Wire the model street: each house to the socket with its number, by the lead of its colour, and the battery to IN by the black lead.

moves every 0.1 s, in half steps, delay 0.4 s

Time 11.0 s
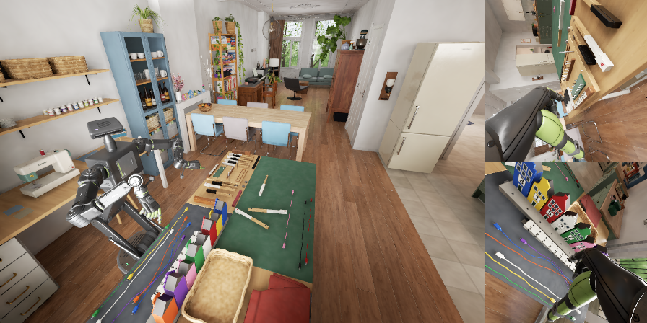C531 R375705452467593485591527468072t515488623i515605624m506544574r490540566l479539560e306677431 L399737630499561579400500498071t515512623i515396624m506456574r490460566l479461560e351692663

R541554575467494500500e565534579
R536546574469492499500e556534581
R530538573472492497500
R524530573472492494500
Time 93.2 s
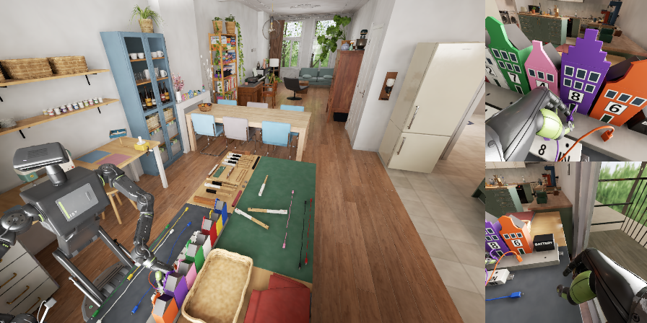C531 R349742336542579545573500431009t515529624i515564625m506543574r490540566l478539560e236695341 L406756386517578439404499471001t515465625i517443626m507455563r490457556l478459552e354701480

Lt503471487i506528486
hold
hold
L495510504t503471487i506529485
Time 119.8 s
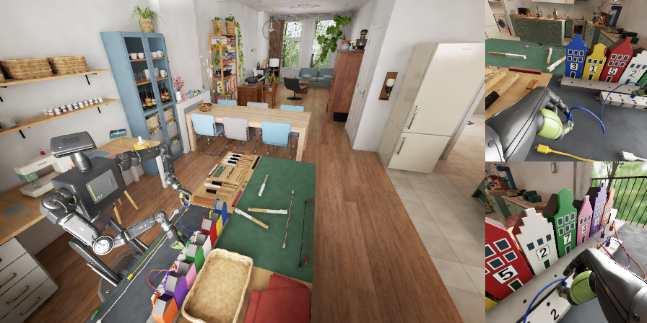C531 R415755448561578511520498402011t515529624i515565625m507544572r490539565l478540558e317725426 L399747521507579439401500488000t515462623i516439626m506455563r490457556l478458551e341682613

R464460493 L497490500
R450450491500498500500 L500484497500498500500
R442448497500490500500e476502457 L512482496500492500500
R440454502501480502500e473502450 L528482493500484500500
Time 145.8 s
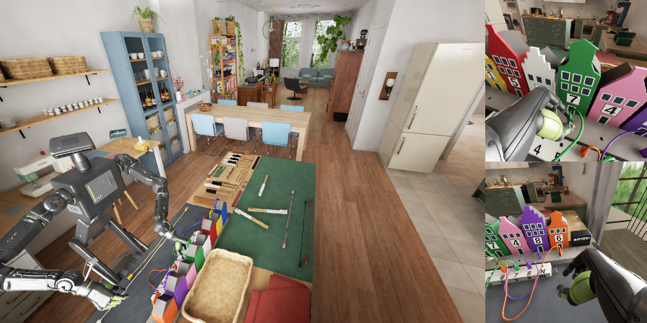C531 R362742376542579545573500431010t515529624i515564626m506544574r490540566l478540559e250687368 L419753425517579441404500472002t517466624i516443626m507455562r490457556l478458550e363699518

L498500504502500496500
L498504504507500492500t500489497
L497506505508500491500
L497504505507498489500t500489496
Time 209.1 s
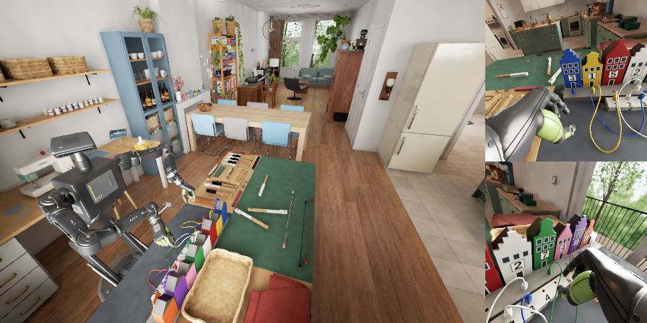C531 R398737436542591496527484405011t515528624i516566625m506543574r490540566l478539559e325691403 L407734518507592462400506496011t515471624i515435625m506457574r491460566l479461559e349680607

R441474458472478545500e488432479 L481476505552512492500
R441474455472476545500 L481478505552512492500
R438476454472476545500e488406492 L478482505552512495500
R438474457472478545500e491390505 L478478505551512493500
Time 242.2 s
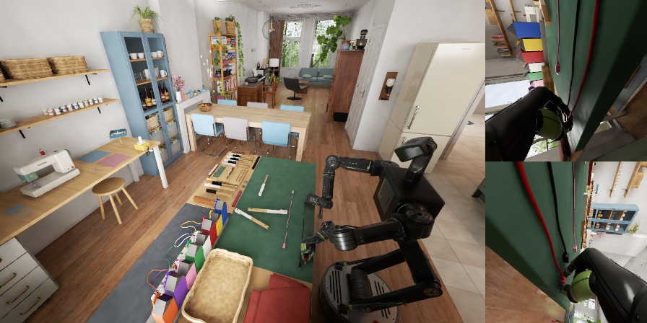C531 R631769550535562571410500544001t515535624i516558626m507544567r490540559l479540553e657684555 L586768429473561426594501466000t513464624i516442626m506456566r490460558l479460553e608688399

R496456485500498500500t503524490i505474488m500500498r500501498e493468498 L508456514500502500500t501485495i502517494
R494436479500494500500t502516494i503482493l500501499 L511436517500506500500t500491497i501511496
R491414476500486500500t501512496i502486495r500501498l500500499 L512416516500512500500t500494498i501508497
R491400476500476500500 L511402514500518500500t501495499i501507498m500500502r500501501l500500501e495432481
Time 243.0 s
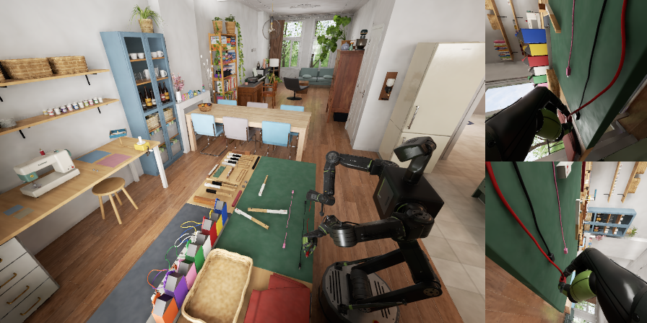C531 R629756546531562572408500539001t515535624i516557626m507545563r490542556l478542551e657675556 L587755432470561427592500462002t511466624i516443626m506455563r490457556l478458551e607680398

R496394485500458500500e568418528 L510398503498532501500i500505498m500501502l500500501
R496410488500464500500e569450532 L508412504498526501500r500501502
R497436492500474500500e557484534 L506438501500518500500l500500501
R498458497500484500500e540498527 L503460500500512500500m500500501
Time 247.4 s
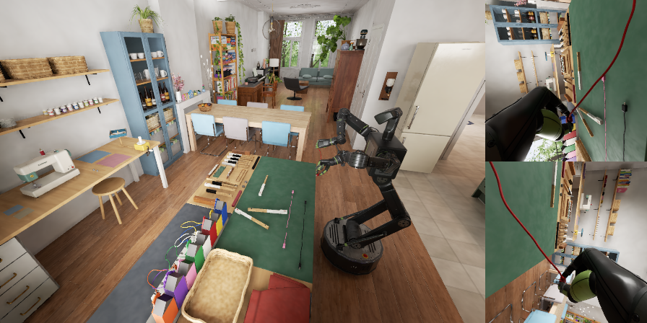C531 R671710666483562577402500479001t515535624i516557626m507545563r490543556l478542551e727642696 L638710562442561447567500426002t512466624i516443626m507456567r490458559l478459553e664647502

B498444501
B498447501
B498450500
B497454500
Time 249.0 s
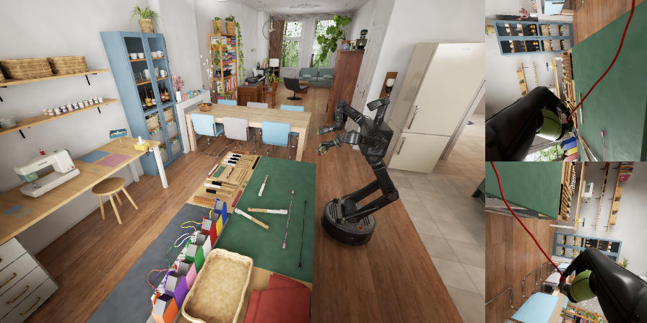C531 R698710738483562577402500479001t515535624i516557626m507545563r490543556l478542551e754642769 L665710634442561446568500427002t512466624i516443626m507456567r490458559l478459553e692647574

B500487517
B500481524
B500475531
B501470537
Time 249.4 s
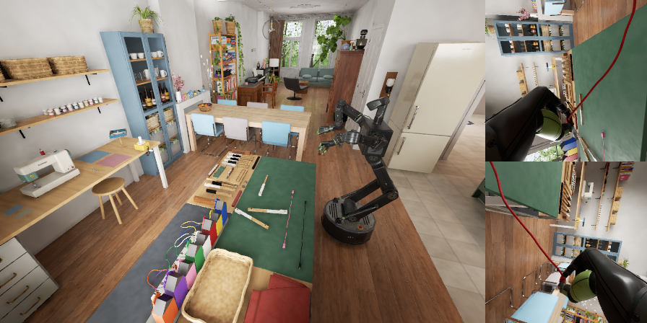C531 R698710740483562577402500478001t515535624i516557626m507545563r490543556l478542551e754642771 L665710635442562446568500427002t512466624i516443626m507456567r490458559l478459553e693647576

B502465543
B502461549
B502457555
B502453560
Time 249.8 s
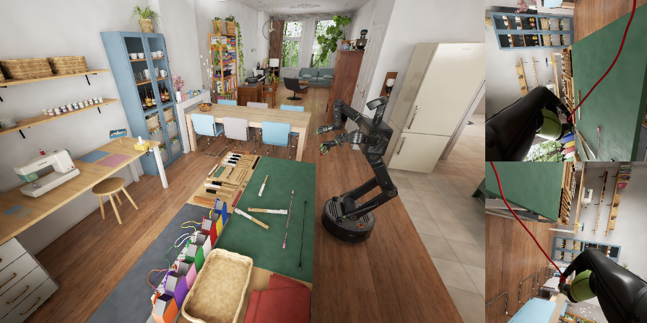C531 R695710741478562575404500472001t515535624i516557626m507545563r490543556l478542551e749642776 L669710634446562442573500432002t512466624i516443626m507456567r490458559l478459553e701647577

B503449564
B504445569
B504442572
B504439576
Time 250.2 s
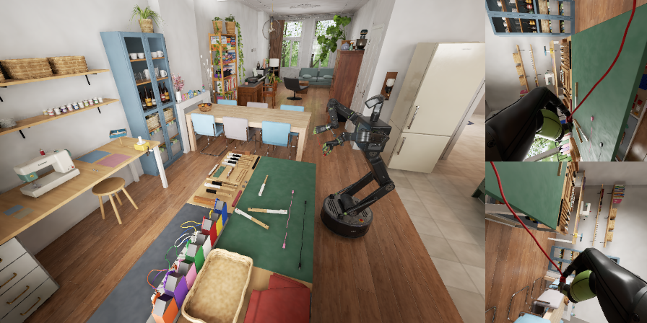C531 R687710742467562571409500458001t515535624i516557626m507545563r490543556l478542551e735642785 L677710634455562435582500443002t512466624i516443626m507456567r490458559l478459553e717647581

B504437579
B505436581
B505435583
B505433584
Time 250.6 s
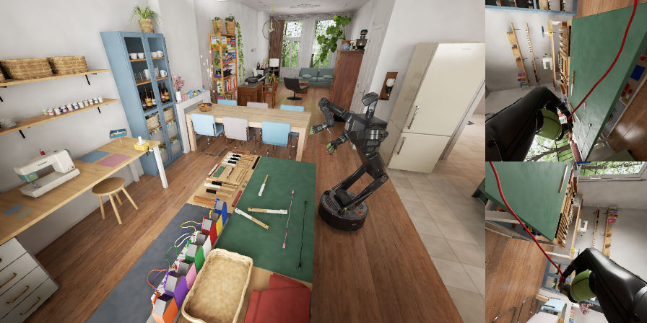C531 R676710743453562563420500440001t515535624i516557626m507545563r490543556l478542551e714642794 L689710634469562427592500461002t512466624i516443626m507456567r490458559l478459553e738647591

B505433585
B506433584
B506433584
B505434583
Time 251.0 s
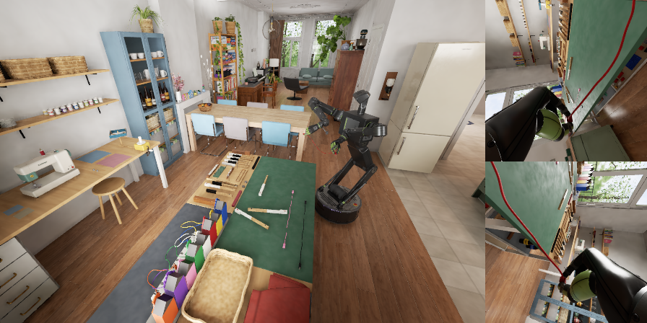C531 R663710741439562550437500423001t515535624i516557626m507545563r490543556l478542551e688642800 L702710638488562422599500484002t512466624i516443626m507456567r490458559l478459553e760647608

B505436582
B505437579
B504439576
B504442573
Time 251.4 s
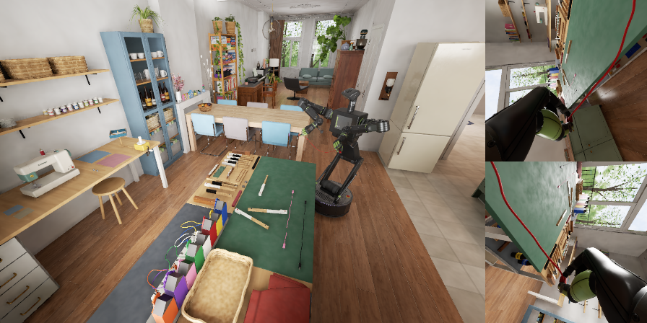C531 R650710735429562533458500409001t515535624i516557626m507545563r490543556l478542551e659642798 L714710646508561422600500510002t512466624i516443626m507456567r490458559l478459553e777647631

B504445570
B503448566
B502452561
B502456555
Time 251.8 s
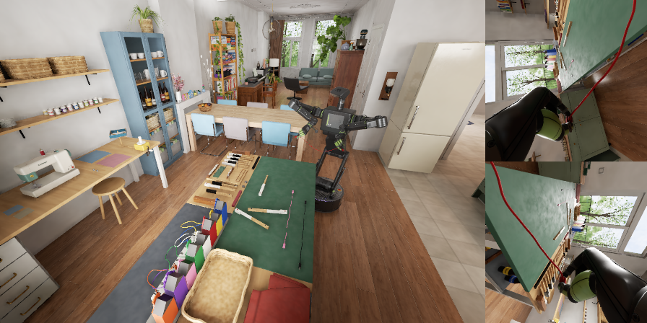C531 R640710727423562515481500402001t515535624i516557626m507545563r490543556l478542551e634642790 L723710655526561426594500533002t512466624i516443626m507456567r490458559l478459553e788647656

B502460550
B502465544
B501470538
B501475532
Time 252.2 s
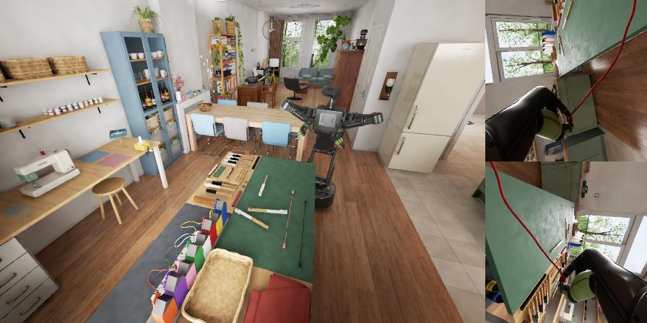C531 R633711718422562499501500400001t515535624i516557626m507545563r490543556l478542551e614642779 L728710664541561433586500552002t512466624i516443626m507456567r490458559l478459553e793647679

B500480526
B500485519
B500490512
hold
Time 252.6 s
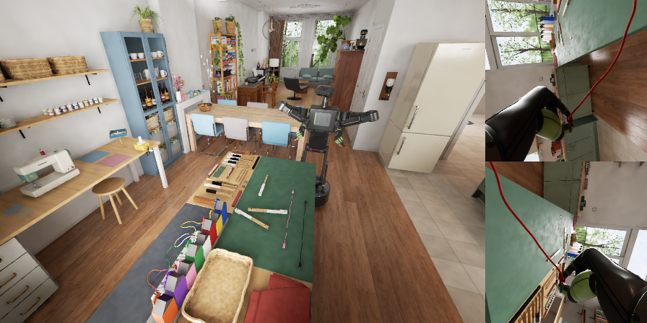C531 R629710711423562488515500401001t515535624i516557626m507545563r490543556l478542551e603642769 L731710671550561439578500563002t512466624i516443626m507456567r490458559l478459553e793647694

B500498501
B500495499
B500490500
B500485500
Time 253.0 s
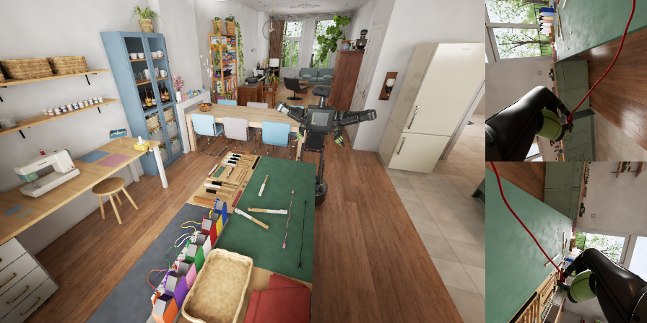C531 R628710708423562483521500402001t515535624i516557626m507545563r490543556l478542551e598642764 L732710675553561442574500568002t512466624i516443626m507456567r490458559l478459553e793647701

B500481500
B500477500
B500473500
B500469500
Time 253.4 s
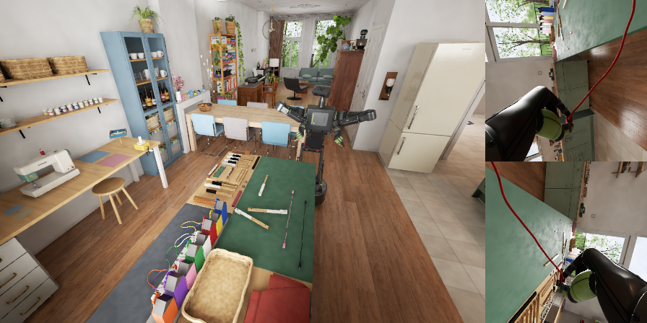C531 R628710708423562484521500402001t515535624i516557626m507545563r490543556l478542551e596642765 L732710675553562442574500568002t512466624i516443626m507456567r490458559l478459553e791647702

B500465500
B500462500
B500458500
B500454500
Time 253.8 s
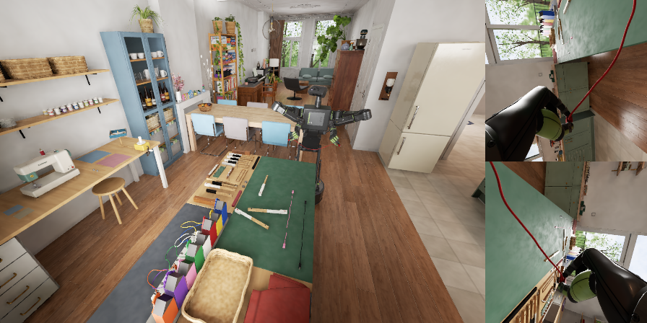C531 R618710712423562483521500402001t515535624i516557626m507545563r490543556l478542551e586642768 L722710678553562442574500568002t512466624i516443626m507456567r490458559l478459553e781647705

B500451500
B500448500
B500446500
B500443500
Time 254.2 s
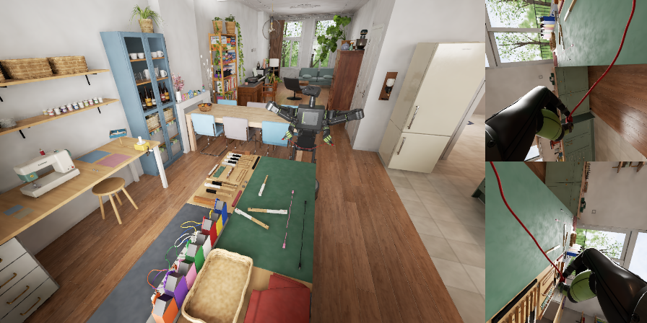C531 R602710716423562483521500402001t515535624i516557626m507545563r490543556l478542551e571642773 L706710683553562442574500568002t512466624i516443626m507456567r490458559l478459553e766647710

B500440500
B500438500
B500437499
B500435499
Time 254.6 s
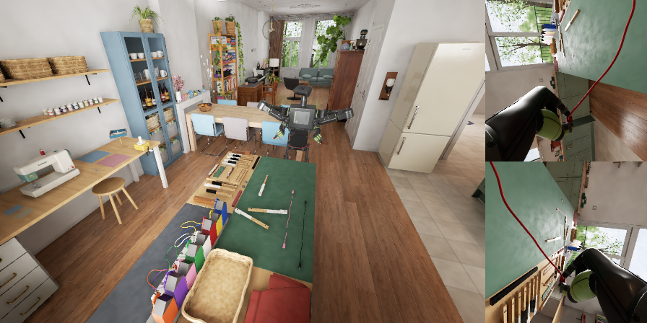C531 R581710723423562483521500402001t515535624i516557626m507545563r490543556l478542551e550642780 L685710690553562442574500568002t512466624i516443626m507456567r490458559l478459553e745647717

B500433500
B500432501
B500432500
B500431500
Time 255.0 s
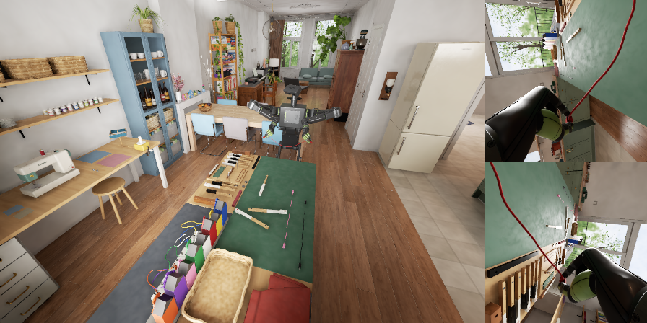C531 R555710731423562484521500402001t515535624i516557626m507545563r490543556l478542551e524642788 L659710698553562442574500568002t512466624i516443626m507456567r490458559l478459553e719647725

B500431500
B500431500
B500431499
B500431500
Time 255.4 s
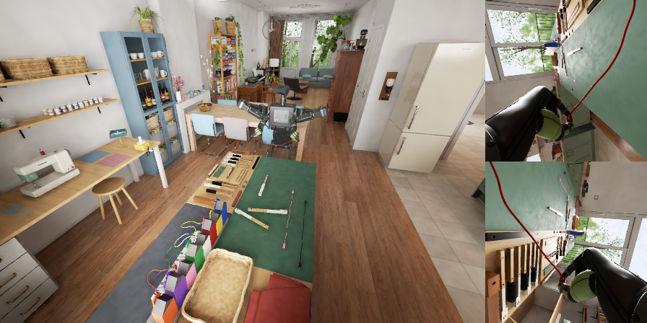C531 R527710740423562483521500402001t515535624i516557626m507545563r490543556l478542551e497642797 L631710707553561442574500568002t512466624i516443626m507456567r490458559l478459553e691647734

B500432500
B500433500
B500435500
B500437500
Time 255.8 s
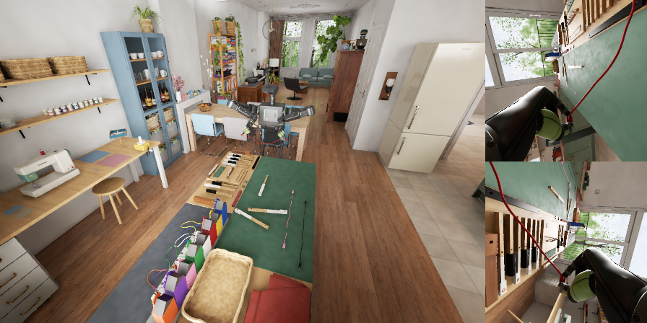C531 R499710750423562484521500402001t515535624i516557626m507545563r490543556l478542551e468642806 L603710716553561442574500567002t512466624i516443626m507456567r490458559l478459553e662647743

B500438500
Rt502514495i502487495 B500440500
B500443500
B500446500
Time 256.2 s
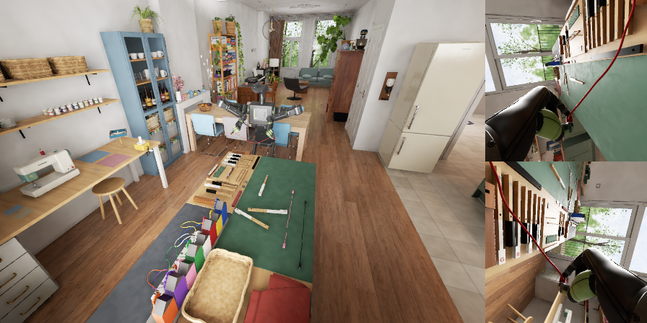C531 R471710759423562483521500402001t515535624i516557626m507545563r490543556l478542551e440642815 L575710725553561442574500567002t512466624i516443626m507456567r490458559l478459553e635647752

B500448500
B500451500
B500454500
B500458500
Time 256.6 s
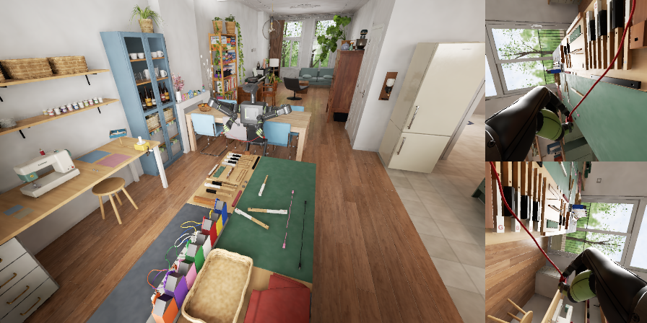C531 R446710767423562483521500402001t515535624i516558626m507545563r490543556l478542551e415642823 L550710733553561442574500567002t512466624i516443626m507456567r490458559l478459553e610647760

B500461500
B500465499
B500469500
B500473500
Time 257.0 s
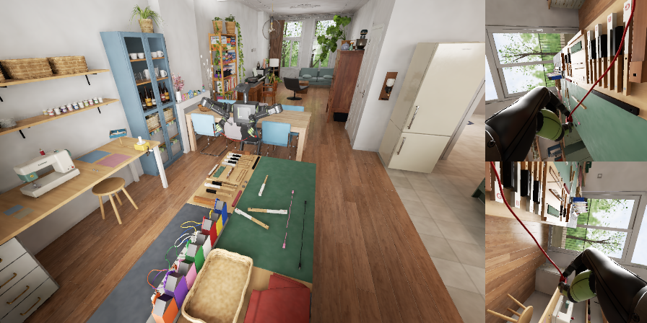C531 R425710773423562483521500402001t515536624i516558626m507545563r490543556l478542551e395642830 L529710740553561442574500567002t512466624i516443626m507456567r490458559l478459553e589647767

B500476500
B500481500
B500485500
B500490500
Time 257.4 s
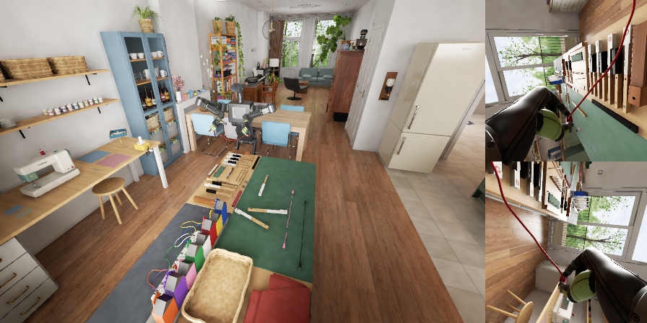C531 R410710778423562484521500402001t515536624i516558626m507545563r490543556l478542551e380642835 L514710745553561442574500567002t512466624i516443626m507456567r490458559l478459553e575647771

B500494500
B500497501
B500496504
B500492510
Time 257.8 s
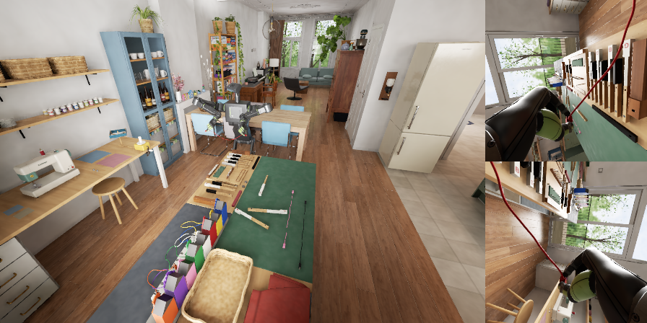C531 R402710781423562484521500402001t515536624i516558626m507545563r490543556l478542551e372642837 L506710747553561442574500567002t512466624i516443626m507456567r490458559l478459553e566647774

B500486518
B500481525
B500476532
B501470538
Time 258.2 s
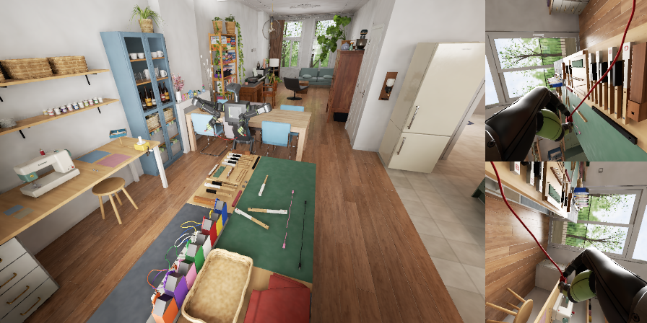C531 R401710781423562483521500402001t515536624i516558626m507545563r490543556l478542551e370642837 L505710748554562442574500568002t512466624i516443626m507456567r490458559l478459553e565647775

B502466544
B502462550
B502458555
B502453560
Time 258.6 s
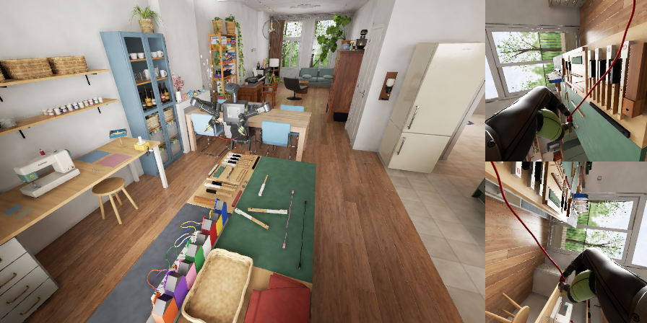C531 R400710777425562478528500404001t515536624i516558626m507545563r490543556l478542551e365642831 L506710752557562446569500573002t512466624i516443626m507456567r490458559l478459553e564647783

B503450565
B504447570
B504444573
B504441576
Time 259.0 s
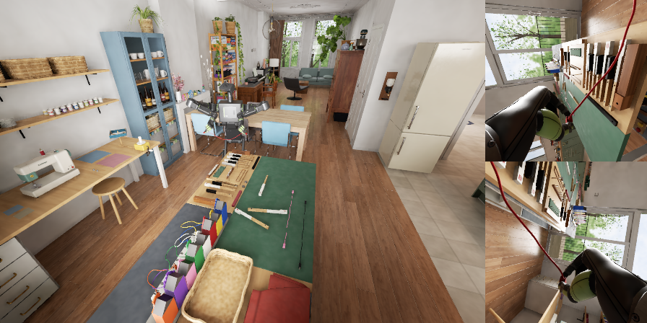C531 R399710769429562467542500409001t515536624i516558626m507545563r490543556l478542551e356642818 L508710760565562455557500582002t512466624i516443626m507456567r490458559l478459553e560647799

B504439579
B505438582
B505436584
B505435584
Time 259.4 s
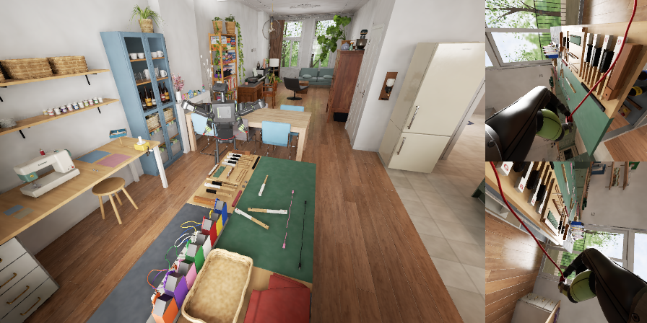C531 R399710758437562453560500420001t515536624i516558626m507545563r490543556l478542551e348642797 L508710771573562469539500592002t512466624i516443626m507456567r490458559l478459553e551647821

B505435585
B505436585
B505436584
B505436582
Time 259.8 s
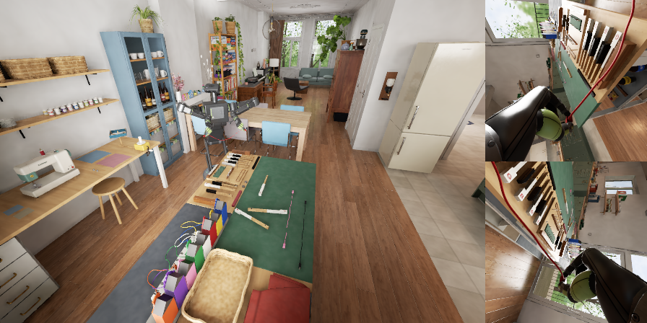C531 R403710746450562439578500437001t515536624i516558626m507545563r490543556l478542551e344642770 L505710785578562488515500599002t512466624i516443626m507456567r490458559l478459553e535647843

B505437581
B505439580
B504442577
B504445573
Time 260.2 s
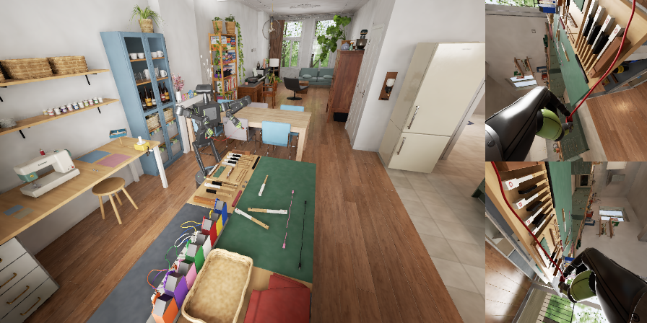C531 R409710733468562429591500459001t515536624i516558626m507545563r490543556l478542551e346642742 L498710797578561508490500599002t512466624i516443626m507456567r490458559l478459553e513647861

B503448568
B503450564
B502454560
B502458555
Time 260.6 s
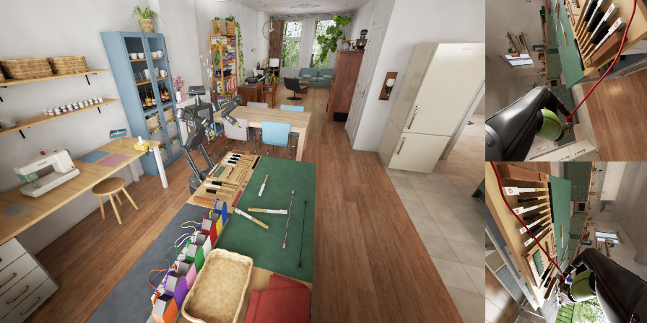C531 R418710724486562423598500482001t515536624i516558626m507545563r490543556l478542551e355642717 L489710807574561527466500594002t512466624i516443626m507456567r490458559l478459553e488647873

B502462549
B502466543
B501472537
B500477531
